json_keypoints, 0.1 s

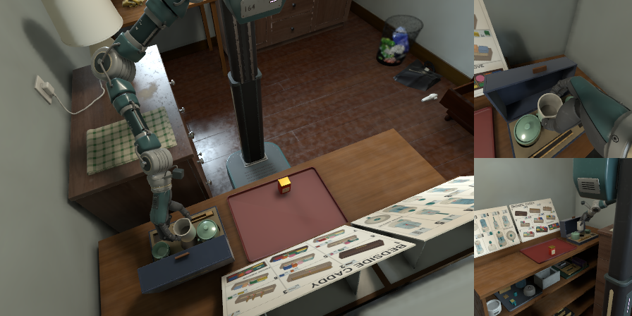R 526 -438 143, 34 32 -88, 69 -72 0, 50, tips 15 14 124, 24 79 126, 6 78 125, -10 43 56, -22 42 51. Base. Camera 884 -289 902, -58 10 -81, 33 94 -11
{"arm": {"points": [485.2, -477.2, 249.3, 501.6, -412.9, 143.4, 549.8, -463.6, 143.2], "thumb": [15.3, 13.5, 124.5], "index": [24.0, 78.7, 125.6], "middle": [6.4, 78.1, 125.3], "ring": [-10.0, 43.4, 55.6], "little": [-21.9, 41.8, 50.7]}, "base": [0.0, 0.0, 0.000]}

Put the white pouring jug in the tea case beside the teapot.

{"arm": {"points": [485.1, -485.3, 210.5, 509.2, -428.3, 104.1, 545.4, -469.6, 104.3], "thumb": [16.1, 24.5, 123.5], "index": [23.6, 73.3, 125.2], "middle": [6.3, 72.5, 124.2], "ring": [-10.1, 43.6, 55.5], "little": [-21.5, 41.8, 50.7]}, "base": [0.0, 0.0, 0.001]}
